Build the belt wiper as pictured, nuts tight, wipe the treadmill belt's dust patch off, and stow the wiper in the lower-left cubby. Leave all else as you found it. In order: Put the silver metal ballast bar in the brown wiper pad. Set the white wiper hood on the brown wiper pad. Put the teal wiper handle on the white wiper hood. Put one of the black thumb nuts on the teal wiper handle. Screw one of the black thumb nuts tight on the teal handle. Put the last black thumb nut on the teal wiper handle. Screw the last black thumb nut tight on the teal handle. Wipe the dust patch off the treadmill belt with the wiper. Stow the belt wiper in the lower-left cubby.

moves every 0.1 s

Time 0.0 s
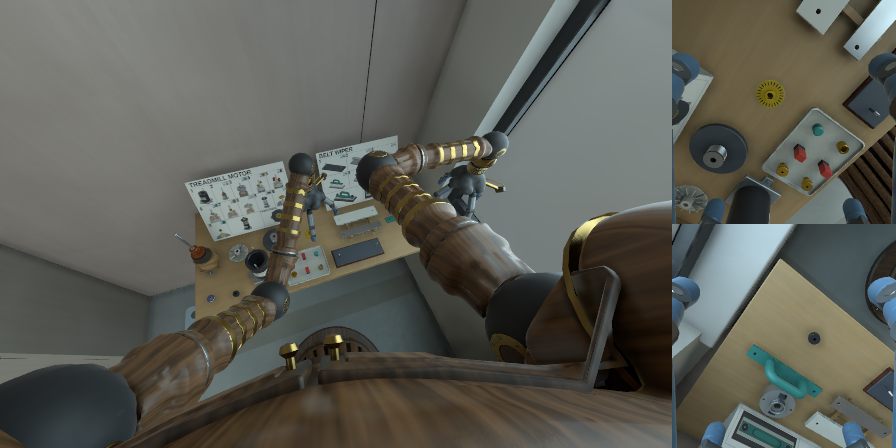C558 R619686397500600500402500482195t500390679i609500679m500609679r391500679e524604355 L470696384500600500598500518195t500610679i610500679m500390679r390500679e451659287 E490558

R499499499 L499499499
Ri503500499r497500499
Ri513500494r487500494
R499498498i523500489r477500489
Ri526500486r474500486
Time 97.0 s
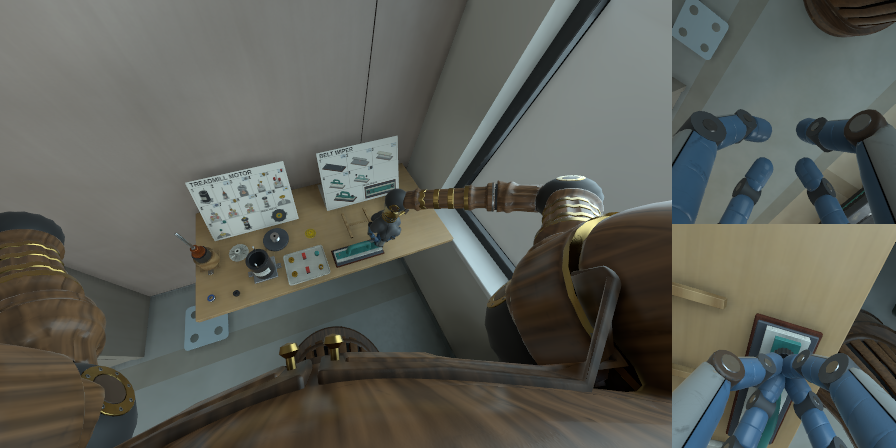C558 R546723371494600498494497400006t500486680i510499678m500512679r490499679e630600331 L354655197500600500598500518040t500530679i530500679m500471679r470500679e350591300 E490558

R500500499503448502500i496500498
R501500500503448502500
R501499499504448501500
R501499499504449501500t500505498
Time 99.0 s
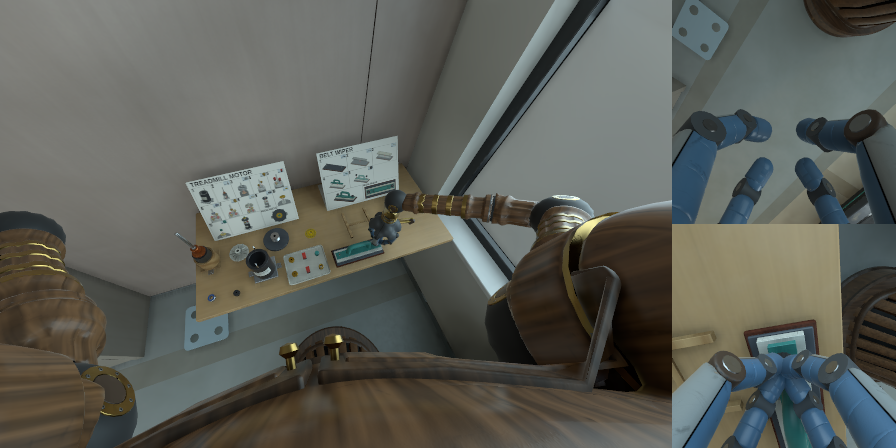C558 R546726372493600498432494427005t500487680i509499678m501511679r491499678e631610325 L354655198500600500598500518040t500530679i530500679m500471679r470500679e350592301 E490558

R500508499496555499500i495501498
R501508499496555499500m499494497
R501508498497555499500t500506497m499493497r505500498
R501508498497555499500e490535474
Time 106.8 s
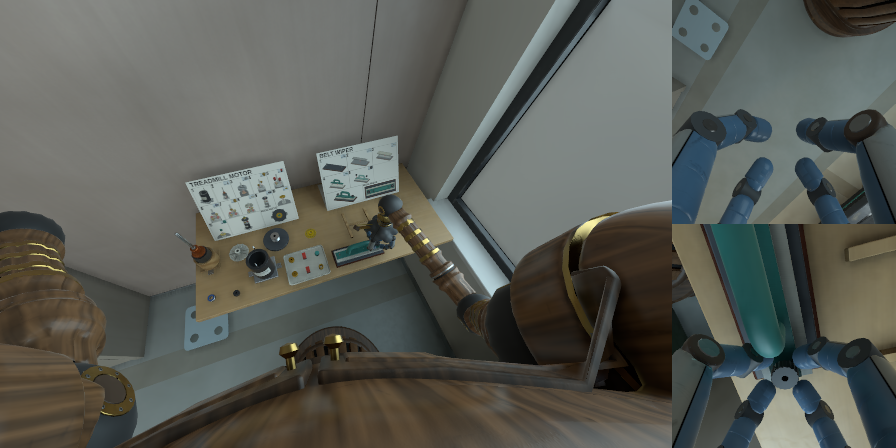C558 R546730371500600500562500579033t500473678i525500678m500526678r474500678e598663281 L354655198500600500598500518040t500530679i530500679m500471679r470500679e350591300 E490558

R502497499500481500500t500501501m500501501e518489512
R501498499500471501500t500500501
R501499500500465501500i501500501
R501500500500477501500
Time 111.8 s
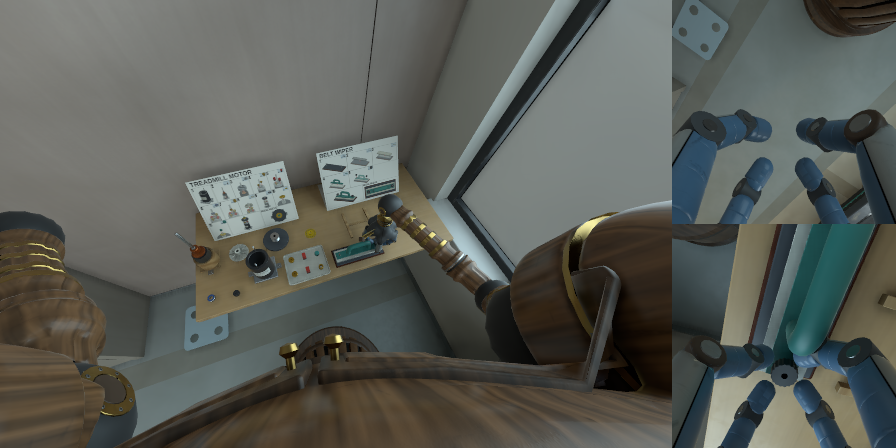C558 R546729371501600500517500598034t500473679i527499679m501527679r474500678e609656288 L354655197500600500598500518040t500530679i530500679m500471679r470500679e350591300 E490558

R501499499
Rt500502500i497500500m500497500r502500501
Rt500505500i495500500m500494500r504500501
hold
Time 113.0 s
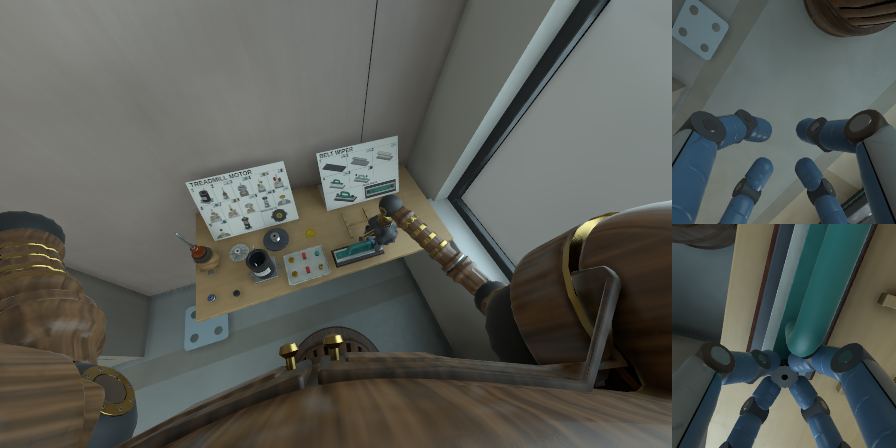C558 R546730371500600500522500598019t500481678i520499678m501520678r481501678e608656287 L354655198500600500598500518040t500530679i530500679m500471679r470500679e350592300 E490558

R500503499500516500500i471501481m498470481e490507496
R500503499500516500500i471502481
R500503499500516500500i471503481r528497482
R500503499500517500500
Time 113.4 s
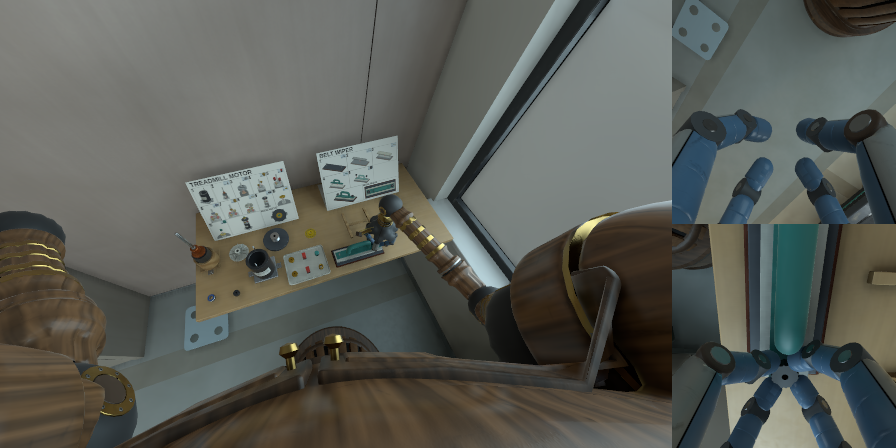C558 R546730371500600500543500590019t500481678i520498678m502520678r481502678e604659284 L354655198500600500598500518040t500530679i530500679m500471679r470500679e350591300 E490558

R500503499500517500500
R501503499500517500500i471504481m495470481r528496482
R501503499500517500500
R501503499500516500500
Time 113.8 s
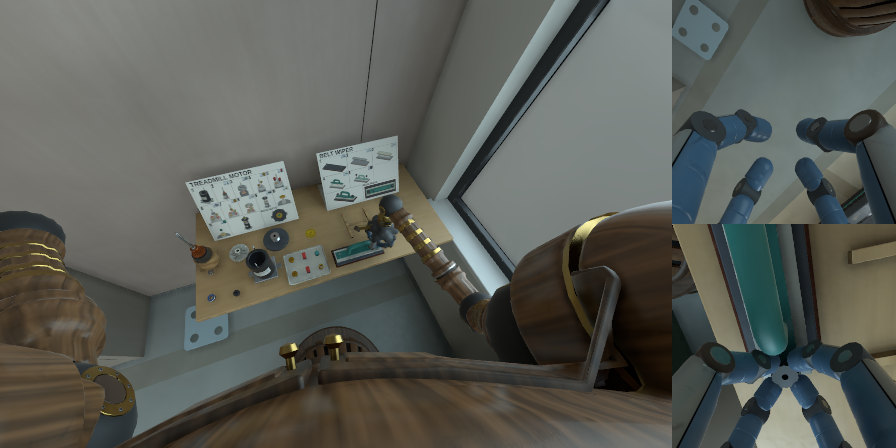C558 R546730371499600500564500577019t500481678i520498678m503520678r481502678e598663281 L354655198500600500598500518040t500530679i530500679m500471679r470500679e350591300 E490558

R500503499500511499500
Ri471505481m494470481r528494482
hold
R501503500
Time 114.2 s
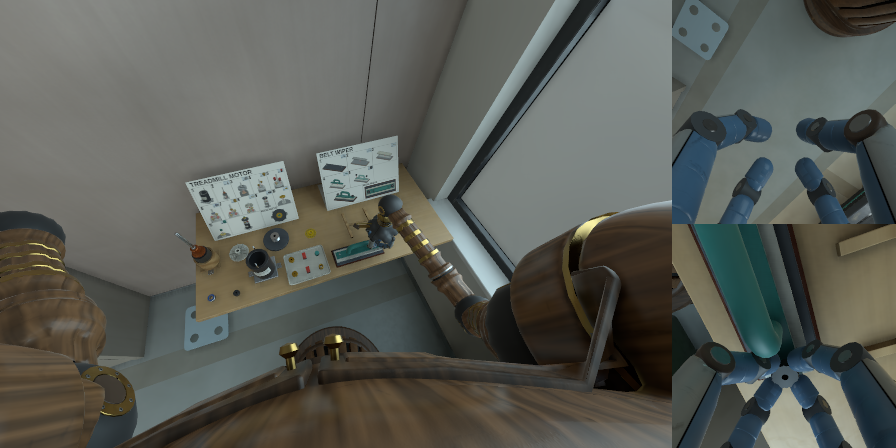C558 R546730371500600500570500571019t500481678i520498678m503520678r481502678e596664280 L354655198500600500598500518040t500530679i530500679m500471679r470500679e350591300 E490558

Ri471506481m493470481r528493482
Rt500515492i477504487m496477487r522496488
Rt500505497i492502496m498492496r508498496
Rt500499500i501500500m500501500r500501500
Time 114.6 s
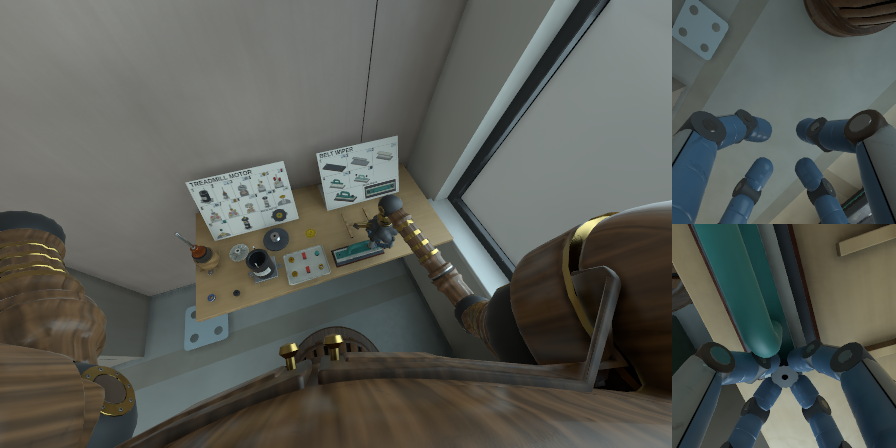C558 R546730371500600500570500571020t500480678i520498679m503520679r481502679e596664280 L354655198500600500598500518040t500530679i530500679m500471679r470500679e350591300 E490558

Rt500499500i501500500m500501500r499500500
Rt500498500i501500500m500502500r498500500
Rt500498500i502500500m500502500
R501500499t500495500i505501500m499505500r494499500
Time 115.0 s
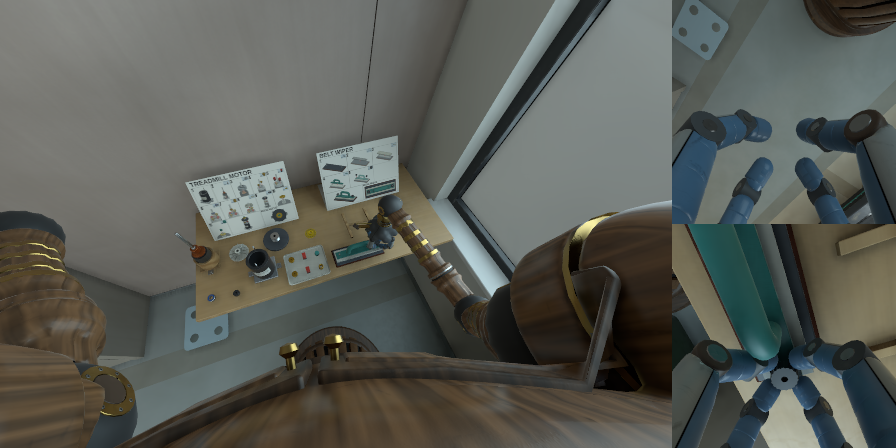C558 R546730371500600500571500571025t500478678i523498679m503523679r478503679e596664280 L354655198500600500598500518040t500530679i530500679m500471679r470500679e350591300 E490558

Rt500494500i505502500m498505500r493498500
Rt500494500m498503500r495498500
Rt500496500
R501500499500499501500m499500500
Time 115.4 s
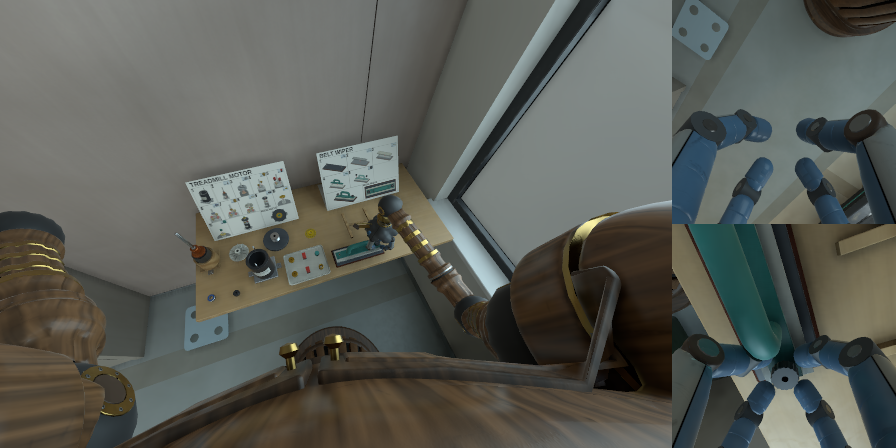C558 R546730371500600500571500571036t500471678i527500679m501527679r473501679e596664279 L354655198500600500598500518040t500530679i530500679m500471679r470500679e350591300 E490558

R501499499500492501500t500501500
R501497500500485500500
R501496499500483500500t500502500
R502497499500481500500e517489512
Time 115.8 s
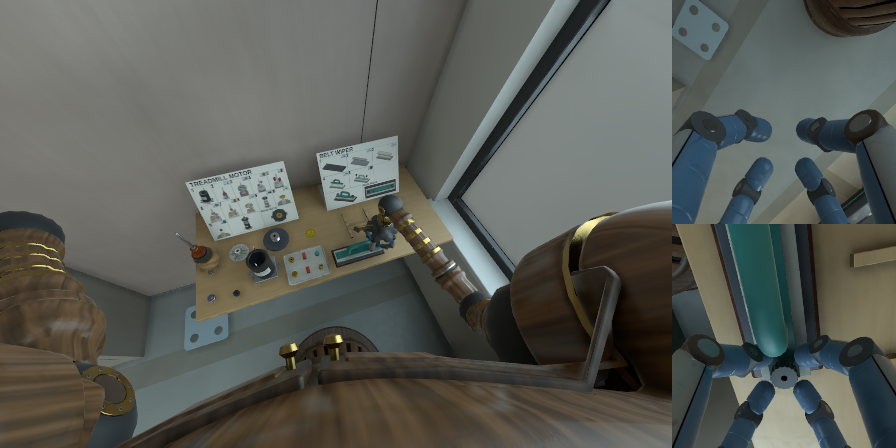C558 R546729371500600500557500582035t500472678i528500679m500527679r473501679e600662282 L354655198500600500598500518040t500530679i530500679m500471679r470500679e350591300 E490558

R501498499500471500500
R501499500500465500500
R501500499500477501500
R501500499500492501500
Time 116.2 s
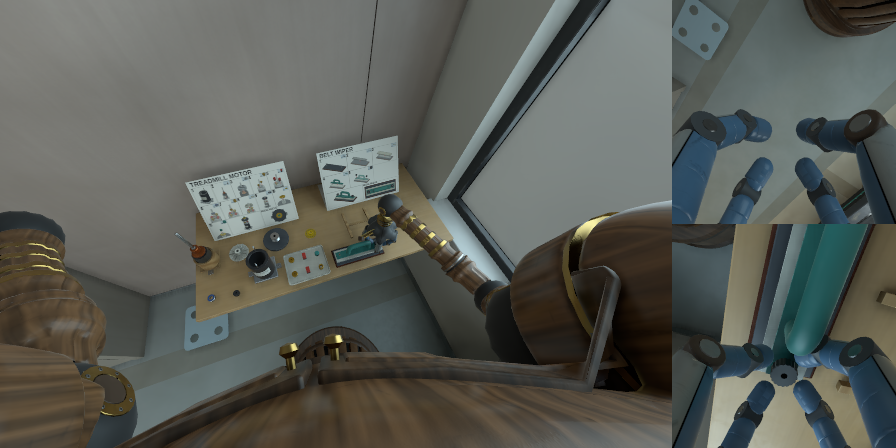C558 R546729371500600500519499598035t500473678i528500679m500527679r473501679e609656288 L354655198500600500598500518040t500530679i530500679m500471679r470500679e350591300 E490558

hold
R501499499
Rt500502500i497500500m500497500r503499500
Rt500504500i495500500m500495500r505499500
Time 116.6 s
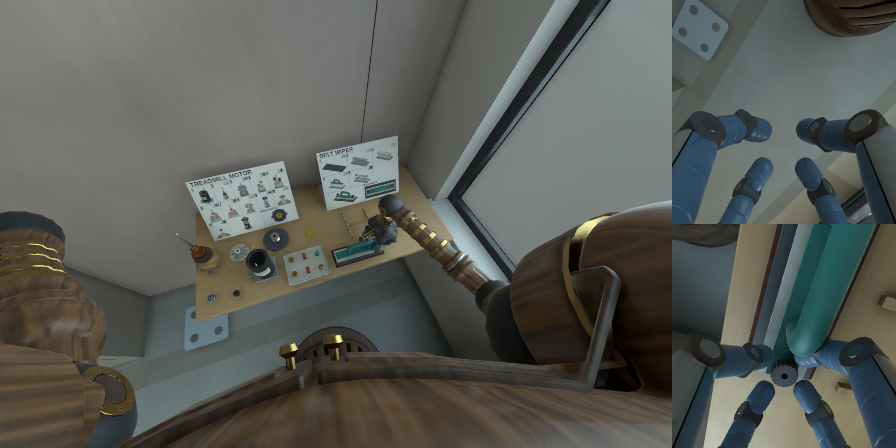C558 R546729371500600500518500598034t500473678i527500679m500526679r473500679e609656288 L354655198500600500598500518040t500530679i530500679m500471679r470500679e350591300 E490558

Ri495500500
Rt500504501i495500500m500495500r505500500
Rt500504501i495500500m500495500r505500500
Rt500505500i494500500m500499500r505500500
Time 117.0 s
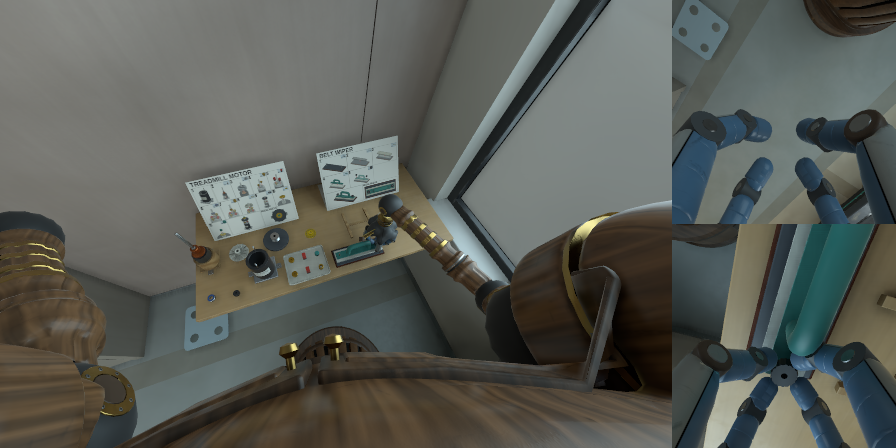C558 R546729371500600500518500598024t500478679i522500680m500522680r478500679e609656288 L354655198500600500598500518040t500530679i530500679m500471679r470500679e350591300 E490558

Ri499500499r500500499
R501503499t500508495i488500493m500487493r512500493
R501505499500501500500t500515491i477500486m500475486r523500486
R501504499500506500500t500518489i472500483m500470482r528500483
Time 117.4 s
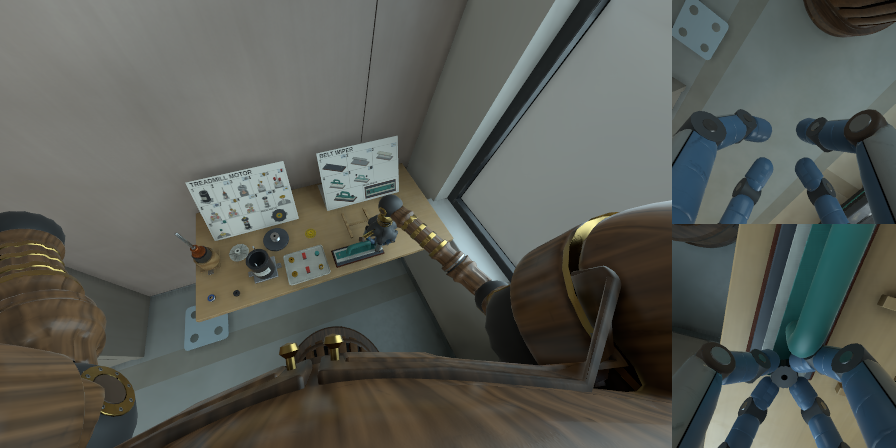C558 R546730371500600500519500598021t500481678i520500678m500521679r480500678e609656288 L354655198500600500598500518040t500530679i530500679m500471679r470500679e350591300 E490558

R501503499500512500500t500519488i470499481m500469480r530501481
R501503499499516500500
R501503499500516500500i471501481r528500482
R501502499500516500500m497470481r528498482e490507494
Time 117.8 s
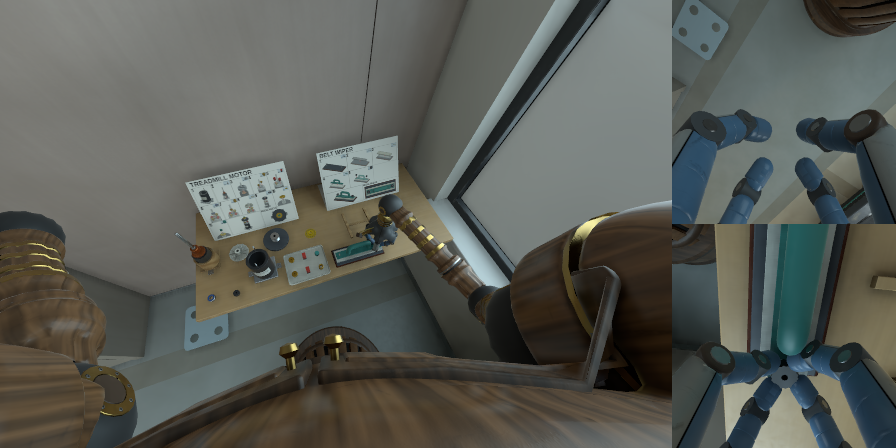C558 R546730371500600500539500592019t500481678i520498678m503519678r482502678e604659285 L354655198500600500598500518040t500530679i530500679m500471679r470500679e350592300 E490558

R501502499500516500500
R501502499500516500500i471505482m494471481r527495483
R500502499500516500500
R500502499500517500500i471508481m491471481r526492483
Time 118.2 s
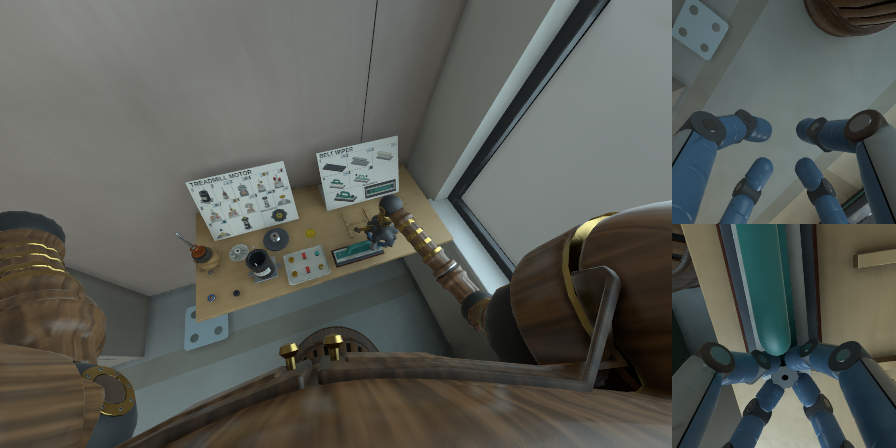C558 R546730371500600500559500581018t500481678i519495678m506519678r482505677e599662281 L354655198500600500598500518040t500530679i530500679m500471679r470500679e350591300 E490558

R501502499500516500500i471510481m489471482r526491483
R501502500500510499500i471511481r526489483
Ri472513482m486472482r525487484
hold
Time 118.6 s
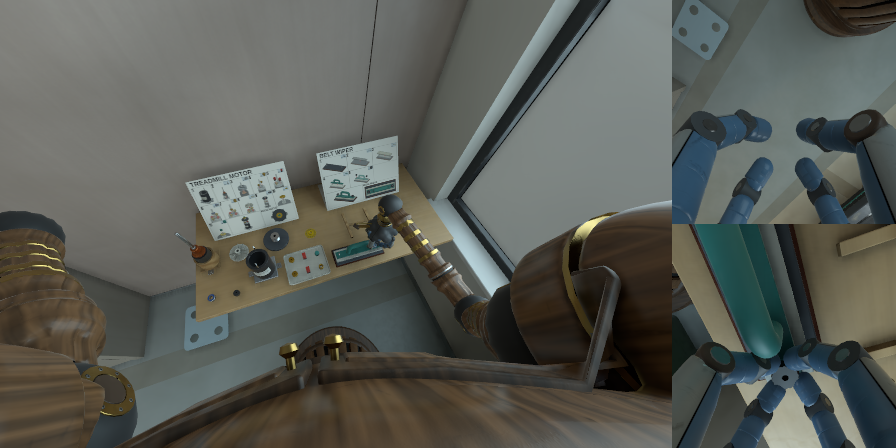C558 R546730371500600500570500571018t500481678i519495678m507519678r483506677e596664280 L354655198500600500598500518040t500530679i530500679m500471679r470500679e350591300 E490558

Rt501519489i472514482m485471482r526486483
Rt501517490i473510483m491473483r525491484
Rt500508496i488504494m496488494r511496494
Rt500499500i500500501m499500500r500500501
Ri501500500m499501500r499500500
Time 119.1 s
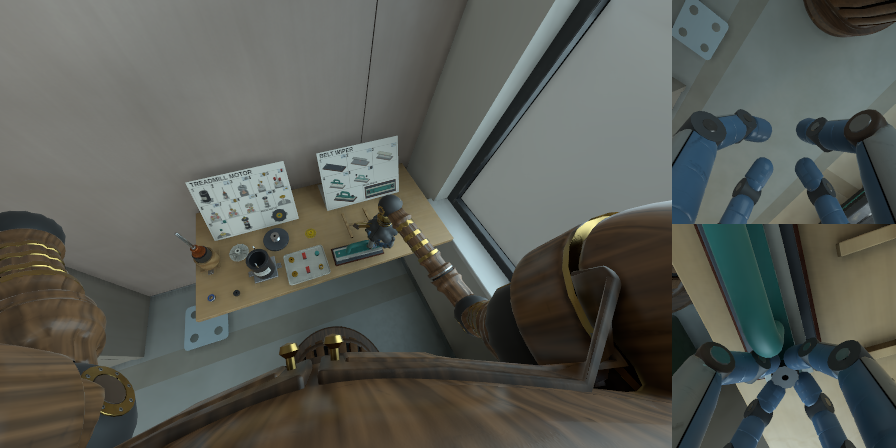C558 R546730371500600500570500571019t500480678i520494678m508519678r482506677e596664280 L354655198500600500598500518040t500530679i530500679m500471679r470500679e350591300 E490558

Rt500498500i501501500m499502500r498499500
Rt500498499i502501499m499502499r498499499
Rt500497499i503501499m499503499r496499499
Rt500494500i507504500m496507501r492497501
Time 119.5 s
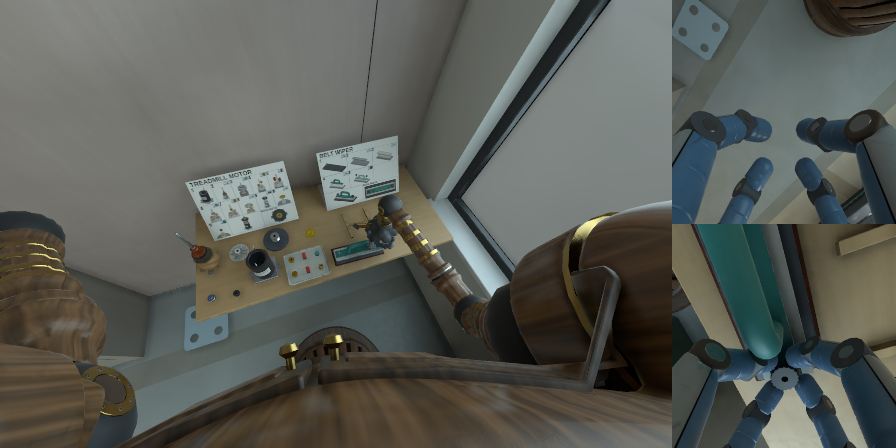C558 R546730371500600500571500571025t500477678i522494678m507522677r479505677e596664280 L354655198500600500598500518040t500530679i530500679m500471679r470500679e350591300 E490558

R501499499t500494501i506505501m495506502r493496502
Rt500496501m495504501
Rr498497501
R501499499500495501500m498501500
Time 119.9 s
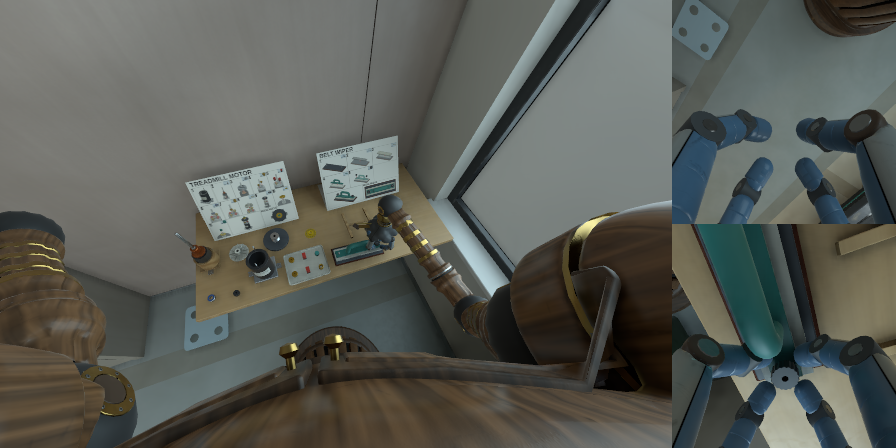C558 R546730371500600500571500571036t500472678i528499679m501527679r473501679e595664280 L354655198500600500598500518040t500530679i530500679m500471679r470500679e350591300 E490558

R501498499500487501500i500501500
R501497499500484500500e515491510
R501497499500485500500r499500500
R501497499500491500500
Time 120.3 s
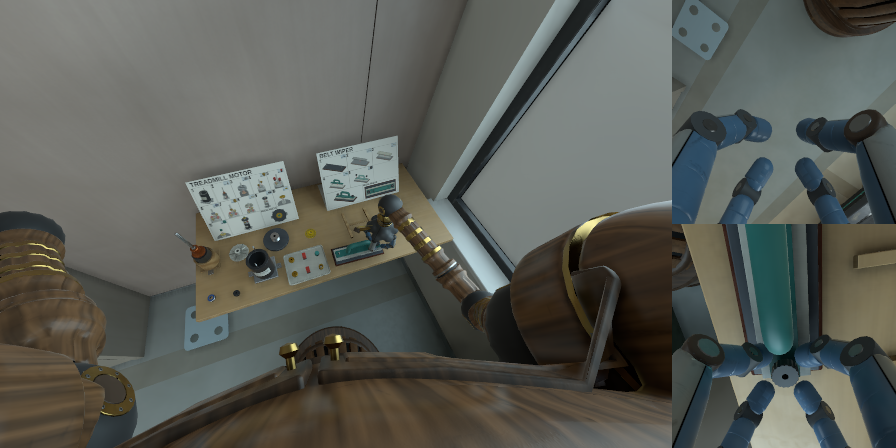C558 R546729371500600500554500584037t500472679i528500679m500528679r472500679e601661282 L354655198500600500598500518040t500530679i530500679m500471679r470500679e350591300 E490558

hold
R501500499500499501500
hold
hold
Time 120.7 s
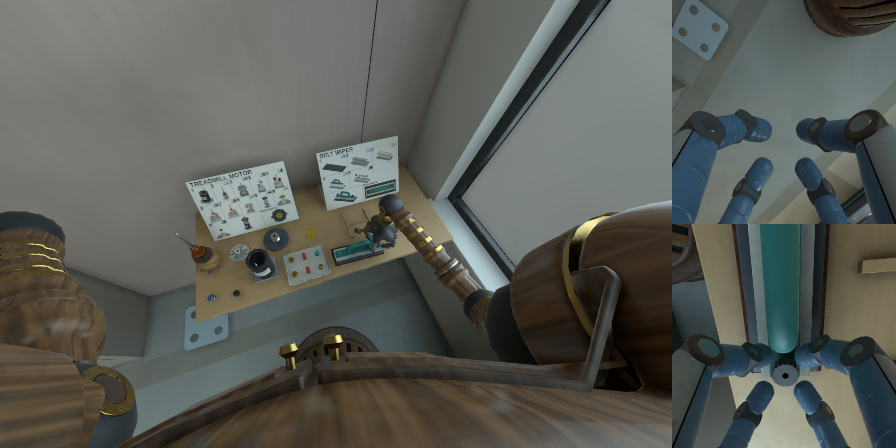C558 R546729371500600500552500586037t500472679i528500679m500528679r472500679e602661283 L354655198500600500598500518040t500530679i530500679m500471679r470500679e350591300 E490558

R501484499t500499500i502500500m500502500r498500500
R500468499t500493500i508500500m500508500r493500500
R497460497500499500500t500492500i509500500m500509500r492500500
R491461493500497500500e502496511
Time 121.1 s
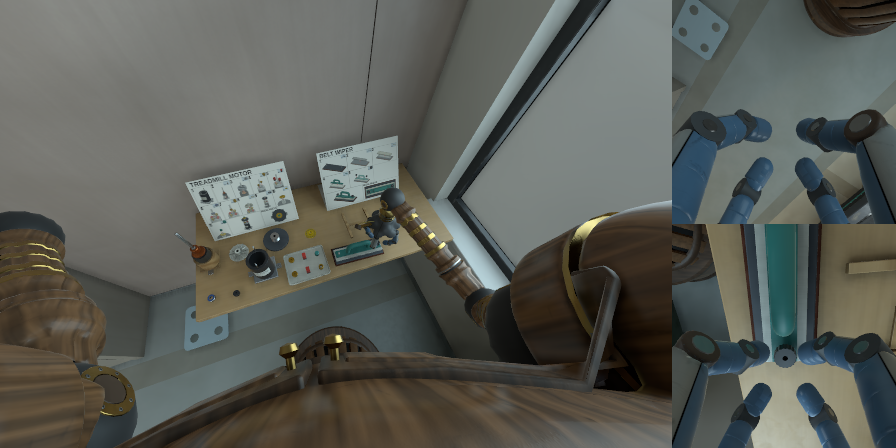C558 R545718370500600500551500586048t500466679i534500678m500533678r467500679e603660284 L354655198500600500598500518040t500530679i530500679m500471679r470500679e350592300 E490558

R477471485500494500500e498498510
R463484477499491500500e491502509
R455494472499489500500e487504508
R454498471500488500500
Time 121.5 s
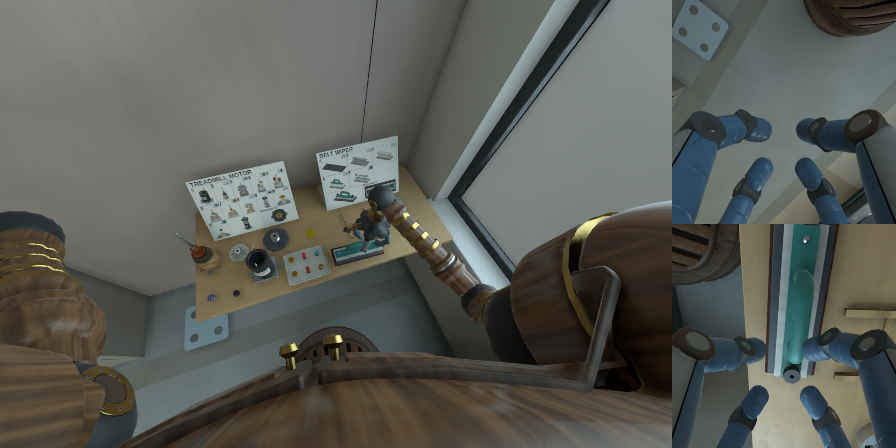C558 R533709364500600500542500591054t500464679i537500679m500537679r464500679e600660287 L354655198500600500598500518040t500530679i530500679m500471679r470500679e350591300 E490558

R454499471500487500500
R455499471500488500500
R455499471500488500500
R455499472500488500500
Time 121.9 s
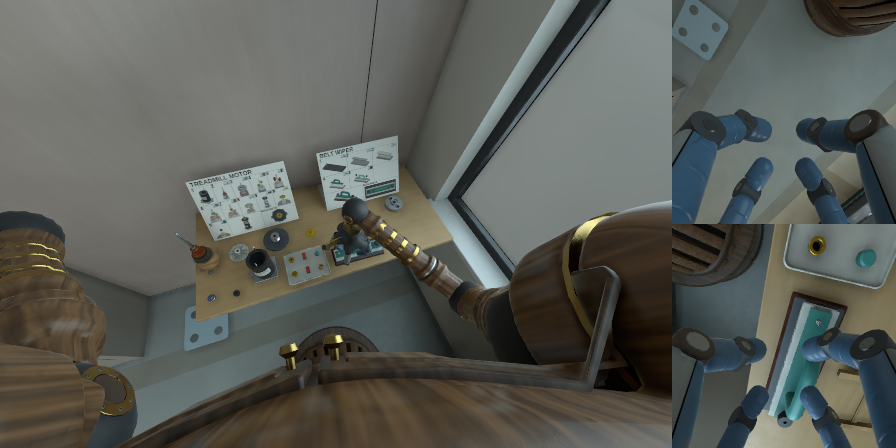C558 R510709350501600501522499598054t500464679i537500679m500537679r464500679e592663290 L354655198500600500598500518040t500530679i530500679m500471679r470500679e350591300 E490558

R455498472499488501500
R455498472499488501500
R455499471500489501500
R455500471500489501500e470504507
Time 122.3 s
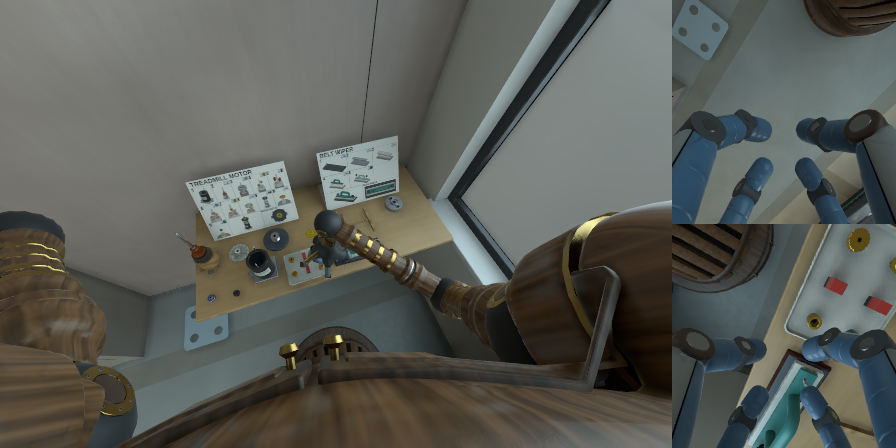C558 R490709337500600500504500600054t500464679i537500679m500537679r464500679e580665293 L354655198500600500598500518040t500530679i530500679m500471679r470500679e351591300 E490558

R456500472500490501500
R457501474500490501500e464506498
R461501476501491501500e465506496
R465501478501493501500e471502501
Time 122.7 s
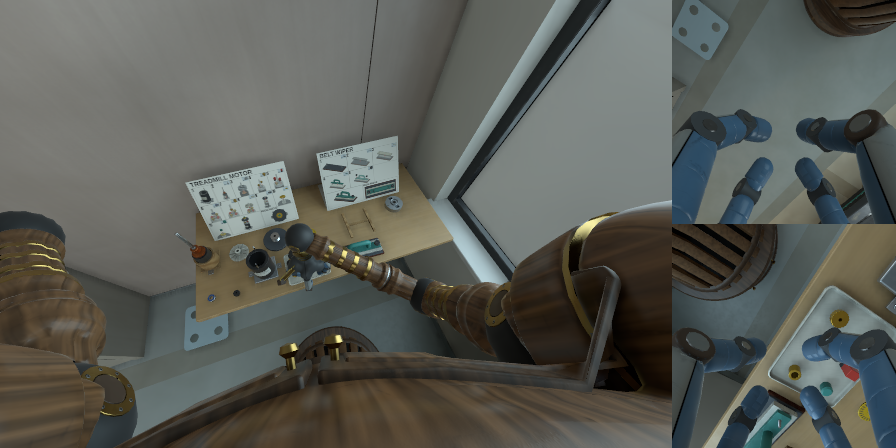C558 R471709326501600499489501599054t500464679i537500679m500537679r464500679e565668293 L355655198500600500598500518040t500530679i530500679m500471679r470500679e351591300 E490558

R466501479501494501500e476497511
R466502480500494501500e480491526
R466502481500494501500e481485538
R464501480500494502500e477479544
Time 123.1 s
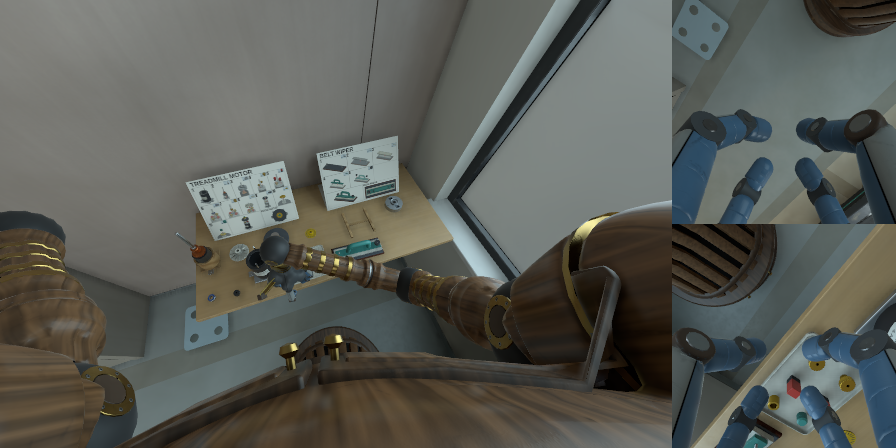C558 R455710317502600500480500598054t500464679i537500679m500537679r464500679e555664304 L355655198500600500598500518040t500530679i530500679m500471679r470500679e351591300 E490558

R460502477500494502500e471475545
R458502476500494502500e463471544
R456502478500494502500e457468540
R454503480499494502500e453472525
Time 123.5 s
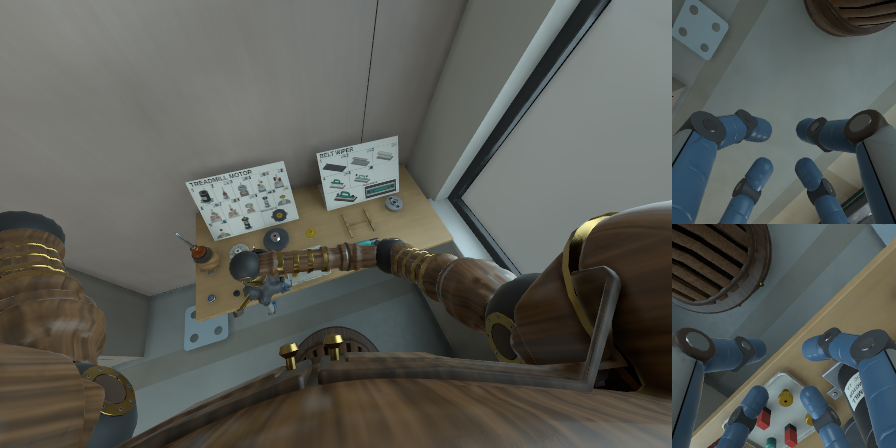C558 R436712307501600501471499596054t500464679i537500679m500537679r464500679e538652322 L355655198500600500598500518040t500530679i530500679m500471679r470500679e351591300 E490558

R452504484499495502500e451480508
R450505488499497502500e450483499
R449505493499498502500e450483495
R448506498e450480493
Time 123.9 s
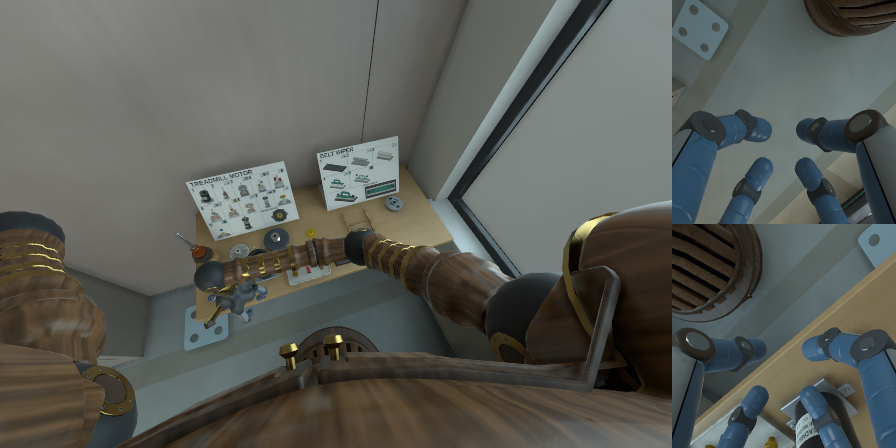C558 R414714301502600500465501594054t500464679i537500679m500537679r464500679e515643323 L355655198500600500598500518040t500530679i530500679m500471679r470500679e351591300 E490558

R448507501e450478490
R450506503e453480485
R457505503e460484482
R470503503
